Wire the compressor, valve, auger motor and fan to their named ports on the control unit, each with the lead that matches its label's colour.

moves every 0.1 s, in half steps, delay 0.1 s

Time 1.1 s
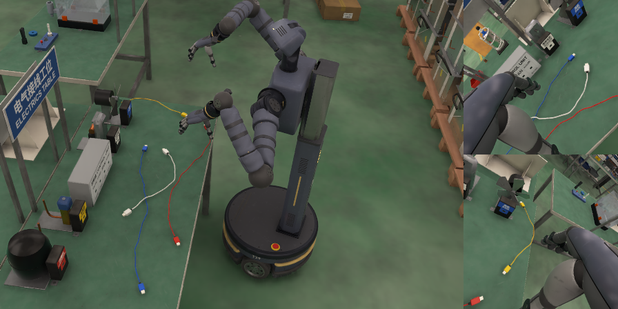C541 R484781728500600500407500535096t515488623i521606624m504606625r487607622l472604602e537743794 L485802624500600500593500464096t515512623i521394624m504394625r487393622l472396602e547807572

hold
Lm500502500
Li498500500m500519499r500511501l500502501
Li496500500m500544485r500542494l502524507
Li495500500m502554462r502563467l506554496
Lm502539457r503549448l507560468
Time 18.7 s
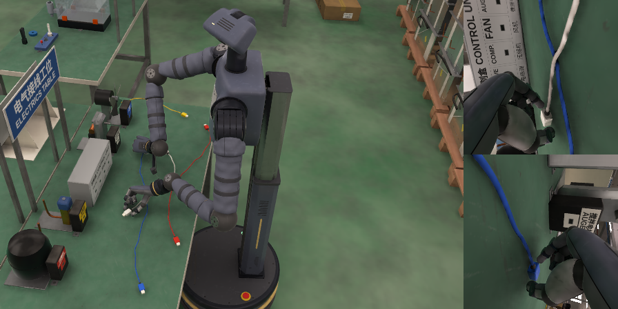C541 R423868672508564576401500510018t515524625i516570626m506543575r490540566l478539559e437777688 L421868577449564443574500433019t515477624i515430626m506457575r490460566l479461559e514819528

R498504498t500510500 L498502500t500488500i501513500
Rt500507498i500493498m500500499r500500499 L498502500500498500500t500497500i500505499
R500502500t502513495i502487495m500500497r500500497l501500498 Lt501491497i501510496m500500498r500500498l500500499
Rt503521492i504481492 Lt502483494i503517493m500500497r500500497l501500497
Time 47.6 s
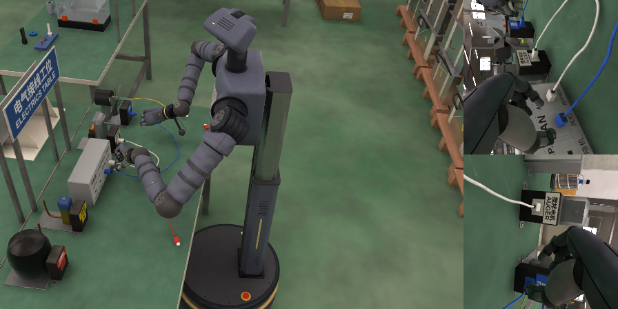C541 R425847696463564567412499452023t516520624i515574625m506543574r490540566l479539560e482776745 L403847620431573501499501400023t516479624i515427626m507456574r490460566l478461559e466799523

R526498526500538500500e490516488 L514498500500488502500
R526500526502538500500 L516498500498488502500
R524500526502538500500 L514498498498488502500
R524500528500538498500 L514498500500488502500
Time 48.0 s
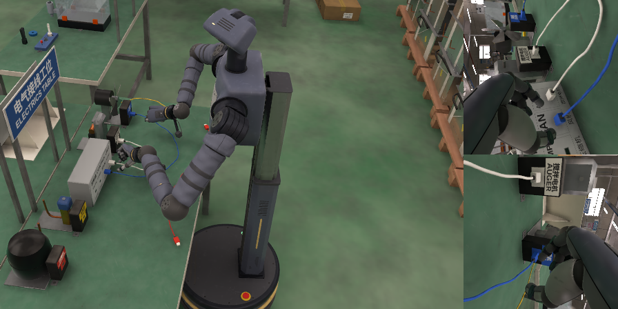C541 R433846703487564576401499483023t516520624i515574625m506543574r490540566l479539560e481780742 L406846619430572494509500400023t516479624i515427626m507456574r490460566l478461559e473805526

R522500528500538500500 L516498500500488502500
R520502526500536500500 L514498500498488502500
R512502516500522500500 L508498500
L502498500500498500500
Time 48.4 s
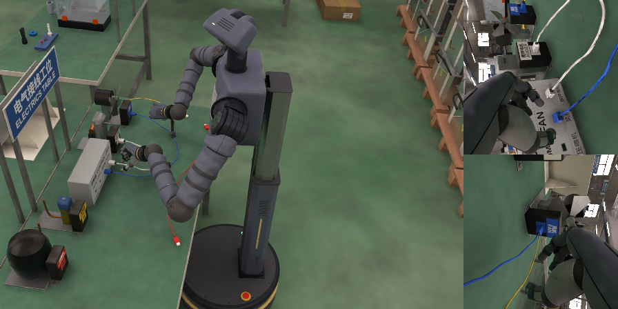C541 R438847709505565576400499507023t516520624i515574625m506543574r490540566l479539560e481783741 L409846619430571488517500401023t516479624i515427626m507456574r490460566l478461559e476809528

L500500500
hold
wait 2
R508500512500516500500 L506498500500494500500
R516502522500532500500 L512498500500490502500
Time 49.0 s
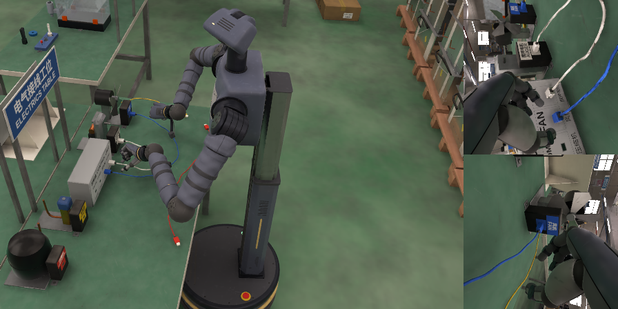C541 R438847709505564576400499507023t516520624i515574625m506543574r490540566l479539560e481783741 L409846619430571488517500401023t516479624i515427626m507456574r490460566l478461559e476809528

R518502524500534498500 L514498500498490502500
R516502520500530498500e486494496 L512498498498490502500
R514504516500526500500e448464494 L510498500500490500500
R510502518500526500500e424440492 L510500500500492500500
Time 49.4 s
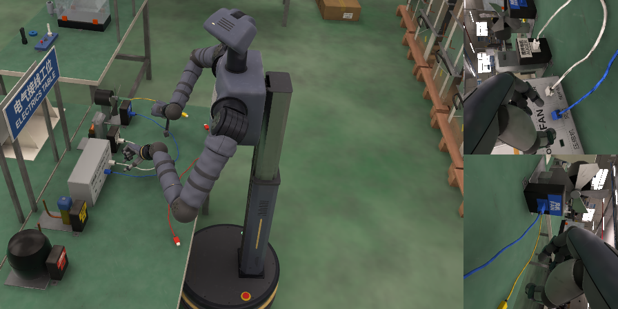C541 R442847713523565573405500530023t516520624i515574625m506543574r490540566l479539560e480783740 L412845619431570482524499403023t516479624i515427626m507456574r490460566l478461559e480812530

R508498520500526500500e442450492 L508500500500492502500
R510500520500526500500e468470494 L508498498498492502500
R514502524500530500500e482482496 L512496500498490502500
R516504526500536500500e492488500 L516498502500488502500
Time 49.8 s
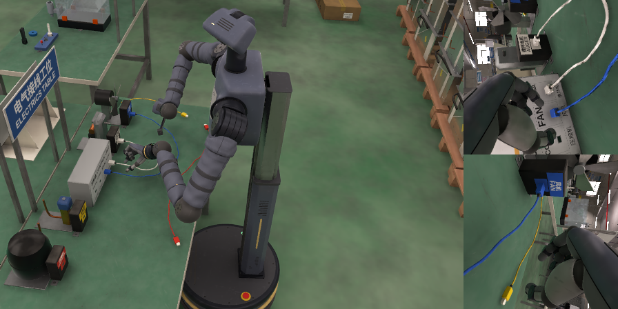C541 R445848717537565567412500548023t516520624i515574625m506543574r490540566l479539560e468774738 L413845618432569477531499405023t516479624i515427626m507456574r490460566l478461559e483814532

R516506528500538498500e496490502 L516498502500488502500
R512506528500538498500e500490504 L514498498498488502500
R512504526500538500500e506496506 L514498498498488502500
R514506526500538500500e508498506 L514496500500488502500
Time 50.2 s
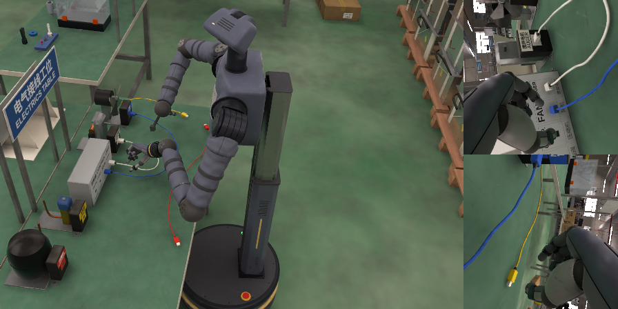C541 R449849723554564554429500571023t516520624i515574625m506543574r490540566l479539560e467771739 L417844618433568471539499408023t516479624i515427626m507456574r490460566l478461559e486817536

R514506526500538500500 L514498500500488502500
R512506526500538500500 L514496500498488502500
R510508528500538500500 L514498500498488500500
R510508528500538500500 L514498500500488500500
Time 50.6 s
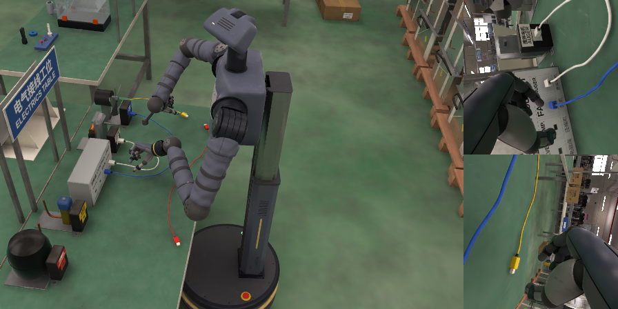C541 R452850728569565534456500590023t516520624i515574625m506543574r490540566l479539560e470771741 L420844618435567464548499412023t516479624i515427626m507456574r490460566l478461559e491820540

R510508526500538500500 L514498500500488502500
R510508524500536500500 L516498500498488502500
R510508526500536500500 L514498500498488502500
R512508526500538500500 L514498500498488502500
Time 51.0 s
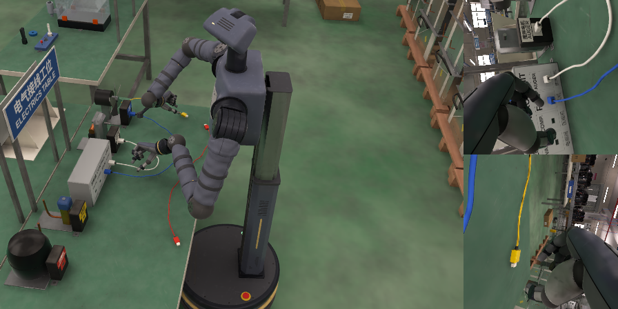C541 R455852732575564515480500598023t516520624i515574625m506543574r490540566l479539560e472771742 L423843617438567458555499417023t516479624i515427626m507456574r490460566l478461559e493821543

R512508526500538500500 L514498498498488502500
R512508526500538500500 L512496500500488502500
R512508526500536500500 L512498500500490502500
R512508526500536500500 L512500498498490500500
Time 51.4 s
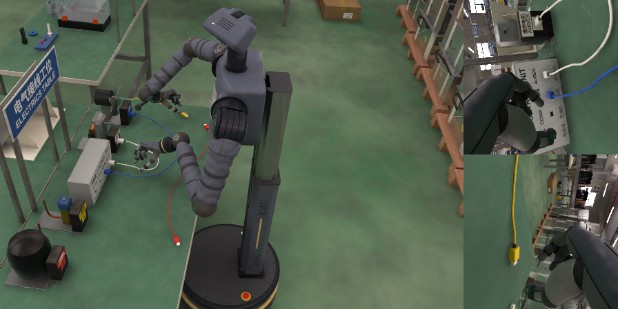C541 R458854738576564490512500599023t516520624i515574625m506543574r490540566l479539560e475772743 L427842617442565452563500423023t516479624i515427626m507456574r490460566l478461559e497823548

R512508526500538500500 L508498500498492500500
R512508526500538500500 L506498500500492502500
R512508526500536500500e502498502 L506500500500494502500
R512506522500532500500 L506500498500496500500
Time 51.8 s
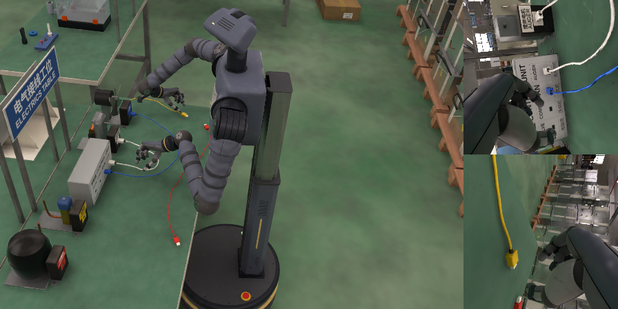C541 R460856743570564469540500592023t516520624i515574625m506543574r490540566l479539560e476772744 L428842617444565448568500427023t516479624i515427626m507456574r490460566l478461559e499824550

R510504516500524500500 L506498498500496500500
R508504510500516500500
R504502506500508500500
R500500502 L500500500
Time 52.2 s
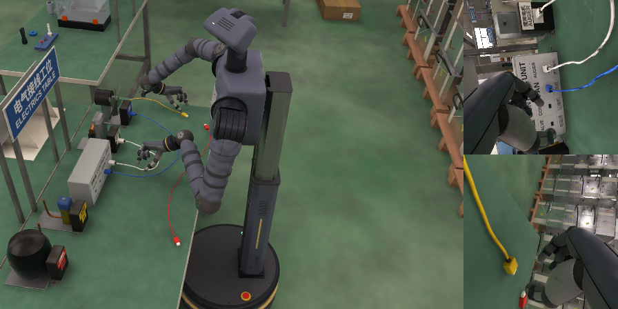C541 R462857746564564458554500584023t516520624i515574625m506543574r490540566l479539560e477772744 L429842617445565447570500428023t516479624i515427626m507456574r490460566l478461559e499824551

hold
hold
R498512498t500503500i500496500
R496528496t500508499i501494500m500500499r500500499l500500499
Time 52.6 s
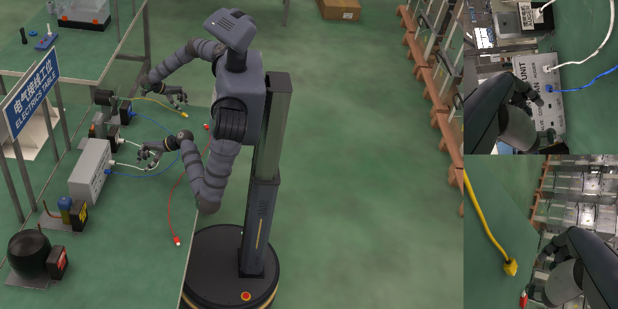C541 R462857746564564458555500584023t516520624i515574625m506543574r490540566l479539560e477772744 L429842617445564447570500428023t516479624i515427626m507456574r490460566l478461559e499824551

R498536496t500503500i500498500m501500500r500499500l500501500
R498536498t500507499i500494499m500500499r500500499
R498530500t499498500i499500500m500500501r500500501l500500501
R500524500
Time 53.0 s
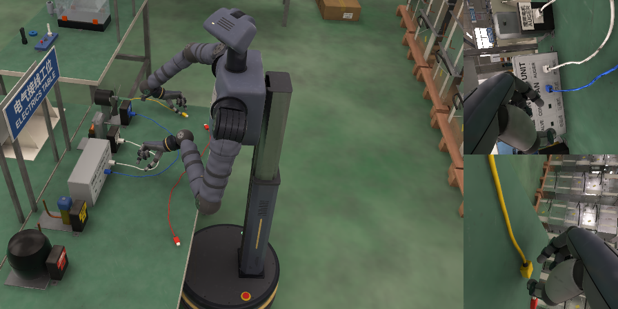C541 R461866745564564457555500584013t515527624i515568625m506543574r490540566l479539560e474778739 L429842617445564447570500428023t516479624i515427626m507456574r490460566l478461559e499824551

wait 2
R500500500l500500499
Rr500500499
Rt500503500i500497500
R500502500t500511500i501489500
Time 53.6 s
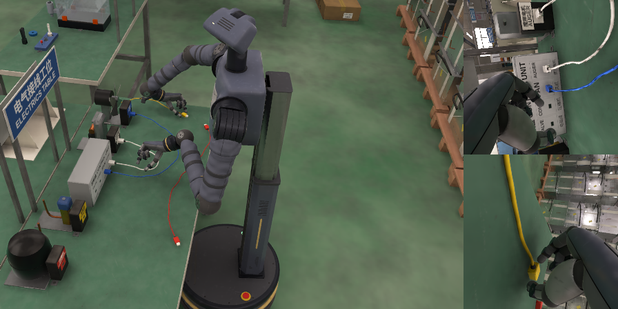C541 R461868745564564458555500584018t515524624i515570625m506543575r490540566l478539560e473780738 L429842617445564447570500428023t516479624i515427626m507456574r490460566l478461559e499824551

R498504500t500511500
R498504500i500492500
Rt501504498i500495498m500500499
R500502500t502511496i502488495m500500497r500500497l501500498
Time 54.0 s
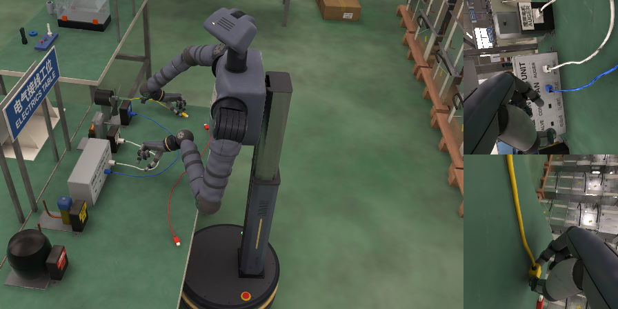C541 R461868746564564458555500584007t514531625i515563626m506543575r490540566l478539559e473780738 L429842617445564447570500428023t516479624i515427626m507456574r490460566l478461559e499824551

Rt503518493i503482492
Ri503483494m500500497r500500497l501501497
Rt503518494i503483494m500500497r500500497
Rm500500497r500500497l500500498
